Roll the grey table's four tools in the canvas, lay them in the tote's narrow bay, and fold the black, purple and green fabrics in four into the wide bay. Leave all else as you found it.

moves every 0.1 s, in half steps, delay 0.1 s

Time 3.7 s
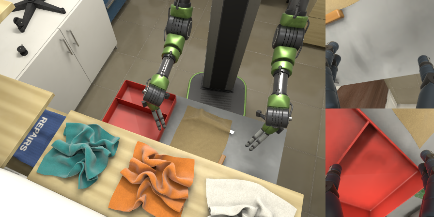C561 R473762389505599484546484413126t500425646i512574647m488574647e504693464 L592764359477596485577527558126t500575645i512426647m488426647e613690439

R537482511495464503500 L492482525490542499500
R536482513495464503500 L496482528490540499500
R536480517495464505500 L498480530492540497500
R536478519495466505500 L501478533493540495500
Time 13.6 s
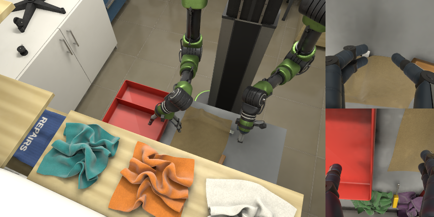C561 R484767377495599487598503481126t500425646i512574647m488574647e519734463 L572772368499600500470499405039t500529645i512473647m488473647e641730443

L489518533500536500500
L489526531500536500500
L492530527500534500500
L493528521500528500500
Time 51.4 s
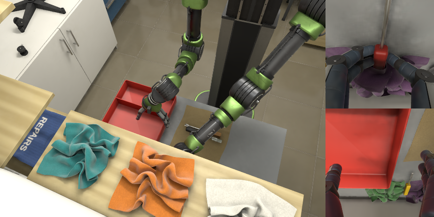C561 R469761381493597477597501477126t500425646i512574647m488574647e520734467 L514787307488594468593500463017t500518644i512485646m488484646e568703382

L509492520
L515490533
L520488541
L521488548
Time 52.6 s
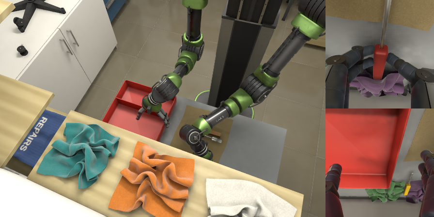C561 R469761381493597477597501477126t500425646i512574647m488574647e520734467 L522783326487594468593500463016t500518644i512485646m488484646e583721399

hold
hold
L502498500
hold
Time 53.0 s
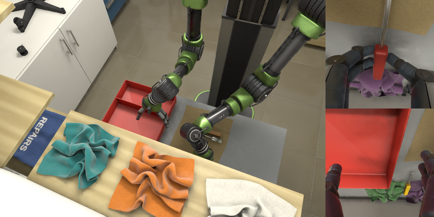C561 R469761381493597477597501477126t500425646i512574647m488574647e520734467 L523783327488594468593500463016t500518644i512485646m488484646e585722400

hold
L504492513500508500500
L509488524500516500500
L512482540500526500500
L515480551500532500500
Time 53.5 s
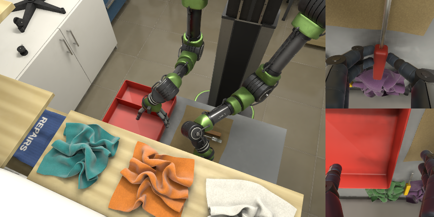C561 R469761381493597477597501477126t500425646i512574647m488574647e520734467 L524782330486594469591500458016t500518644i512485646m488484646e586723402

L516478557500538500500
L518478555500538500500
L516480553500540500500
L513484550500538500500
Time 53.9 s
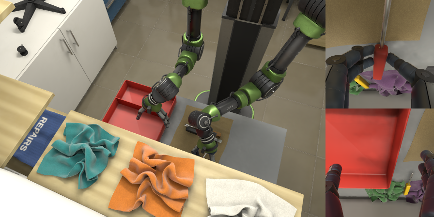C561 R469761381493597477597501477126t500425646i512574647m488574647e520734467 L526778339479594473579500439016t500518644i512485646m488484646e596729409

L509488546500538502500
L508490544500538502500
L508494544500540502500
L506496541500540500500
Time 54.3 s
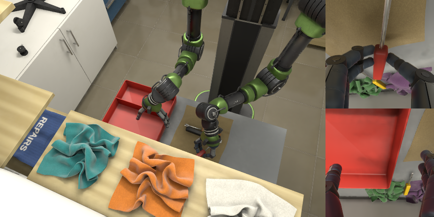C561 R469761381493597477597501477126t500425646i512574647m488574647e520734467 L527776347473594479562500422016t500518644i512485646m488484646e605732416

L506498539500538500500
L505498537500538500500
L503498537500538502500
L503500537500538502500
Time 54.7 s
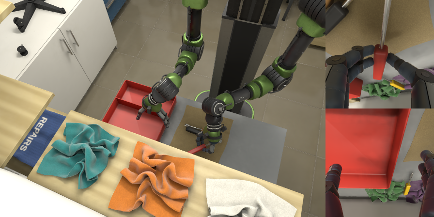C561 R469761381493597477597501477126t500425646i512574647m488574647e520734467 L528776354469594486541500409016t500518644i512485646m488484646e612733420

L503500537500538500500
L503500535500540500500
L501500535500540500500
L501500535500538502500
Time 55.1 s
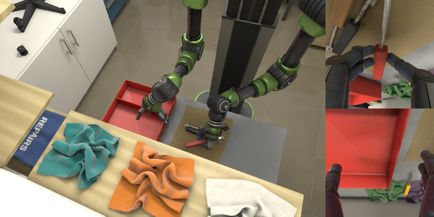C561 R469761381493597477597501477126t500425646i512574647m488574647e520734467 L528776361467594494518500402016t500518644i512485646m488484646e618734423

L501500536500538502500
L503500537500538502500
L503500535500538500500
L503500535500538500500
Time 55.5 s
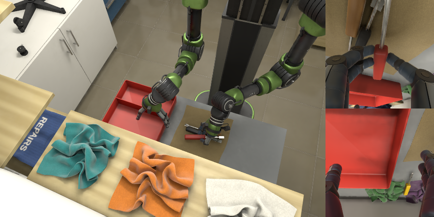C561 R469761381493597477597501477126t500425646i512574647m488574647e520734467 L528776367466594502495500400016t500518644i512485646m488484646e622734426

L501500535500540502500
L501502535500538502500
L502500529500532502500
L501500522500524500500
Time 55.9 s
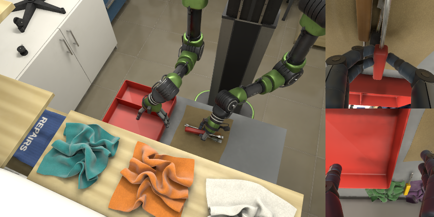C561 R469761381493597477597501477126t500425646i512574647m488574647e520734467 L529777373467594509472500404016t500518644i512485646m488484646e626734428

L502498514
hold
hold
hold
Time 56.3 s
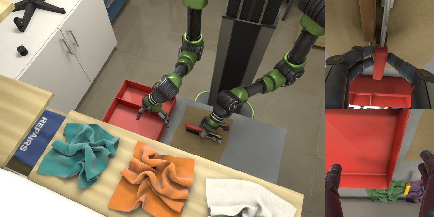C561 R469761381493597477597501477126t500425646i512574647m488574647e520734467 L529777375468594512464500407016t500518644i512485646m488484646e627733429

L500506502
L500512502
L502520502
L502524500
L502522500
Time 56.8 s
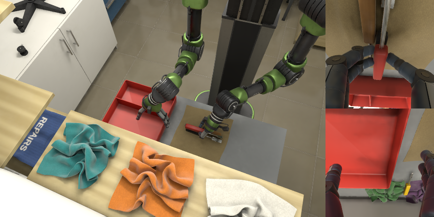C561 R469761381493597477597501477126t500425646i512574647m488574647e520734467 L529779376468594512464500407016t500518644i512485646m488484646e627733429

L502516500t500486494i500512495m500511496
L502508502t500495499i500504499m500504499
Lt500501500i500499500m500499500
L500500502t500502500i500498500m500498500
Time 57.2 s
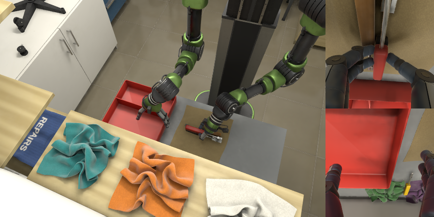C561 R469761381493597477597501477126t500425646i512574647m488574647e520734467 L529782375468594512464500407017t500518644i512484646m488484646e627733429

Lt500503500i500497500m500497500
Lt500503500i500495500m500496500
L502500502t500506500i500491500m500494500
Lt500504500i500490500m500494500
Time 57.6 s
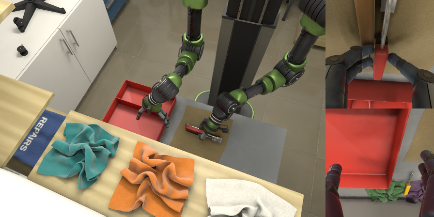C561 R469761381493597477597501477126t500425646i512574647m488574647e520734467 L529782375468594512464500407023t500522645i512482646m488481646e627733429

Li500490501
hold
Li500495501
Li500496501
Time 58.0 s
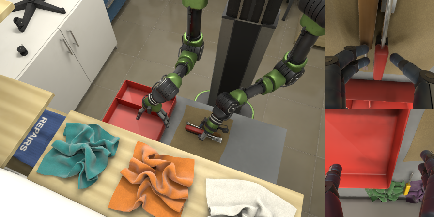C561 R469761381493597477597501477126t500425646i512574647m488574647e520734467 L529782376468594512464500407034t500526645i512474646m488476646e627733429

Li500497501
Lt500500501
Li500498502
Li500499502
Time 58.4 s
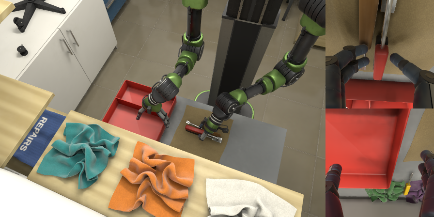C561 R469761381493597477597501477126t500425646i512574647m488574647e520734467 L529782375468594512464500407035t500526645i512473646m488475646e627733429

R502498500t500504500i500496500m500496500
R505500491498500500500t500512500i500488500m500488500 L504492501500500498500i500499501
R509500477496500501500 L506482501i500500501
R514502460t500511499i500489499m500489499 L510468499499500496500i500499500
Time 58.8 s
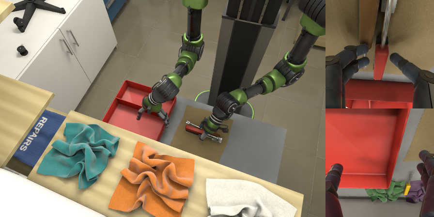C561 R470761381493597477597501477122t500430646i512569647m488569647e520734467 L529782376469594512464500407034t500526646i512474647m488475646e627733429

R520502448493500503500t500511499i500490499m500490499 L514458500497500493500i500501499
R523504443492500503500t500511500i500489500m500489500 L522454501495500491500i500502499
R525506441490500502500t500512500i500488500m500488500 L530458504496500489500
R527508441492500501500t500513500i500487500m500487500 L537470510496498489500
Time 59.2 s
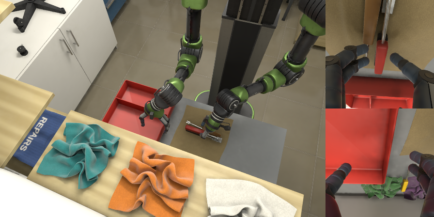C561 R472762372492596473597502477093t500444645i512555646m488555646e518734462 L531775375472595511464500407034t500526646i512474647m488475646e627733429

R529510444492500501500t500512500i500488500m500488500 L542480514498498490500
R528510446492500501500t500512500i500488500m500488500 L548490517498496490500
R530512446490500501500t500512500i500488500m500488500 L550496518498496490500
R532512446490502501500t500512500i500488500m500488500 L550500518497496492500
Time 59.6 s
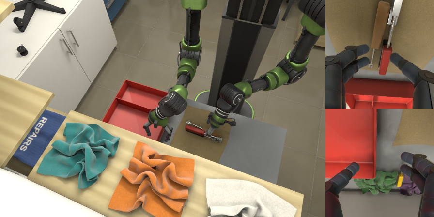C561 R477764362491595469597502477065t500458645i512541647m488541647e517733457 L538771377478597508465500406034t500526646i512474647m488475646e631733431

R534514446490502501500t500512500i500488500m500488500 L550502518497498492500
R532514448492500501500t500506499i500495499m500495499 L548500517497498492500
R532514448492500501500t500502500i500498500m500498500 L548500519497496492500
R530516446492500501500t500505499i500497499m500497499 L548500519497496492500
